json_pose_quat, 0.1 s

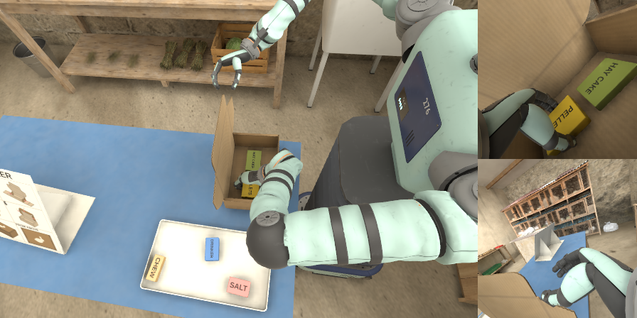R 512 -154 1065, 5 91 -41, 100 -7 -3, 35, tips 12 15 105, 18 63 105, 3 63 106. L 418 50 821, 0 0 -100, -100 -4 0, 50, tips 13 -9 105, 18 -71 105, 3 -72 106. Base. Camera 357 384 1616, 13 -47 -87, -99 -14 -7
{"right": {"position": [0.512, -0.154, 1.065], "rotation": [0.379, -0.618, -0.568, -0.389], "gripper": 0.035, "thumb": [0.012, 0.015, 0.105], "index": [0.018, 0.063, 0.105], "middle": [0.003, 0.063, 0.106]}, "left": {"position": [0.418, 0.050, 0.821], "rotation": [0.001, 0.719, -0.695, 0.001], "gripper": 0.050, "thumb": [0.013, -0.009, 0.105], "index": [0.018, -0.071, 0.105], "middle": [0.003, -0.072, 0.106]}, "base": [0.000, 0.000, 0.000]}

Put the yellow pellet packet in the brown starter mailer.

{"right": {"rotation": [0.379, -0.619, -0.568, -0.389], "thumb": [0.012, 0.016, 0.104], "middle": [0.003, 0.064, 0.106]}, "left": {"position": [0.419, 0.050, 0.820], "gripper": 0.049, "thumb": [0.013, -0.008, 0.105]}}
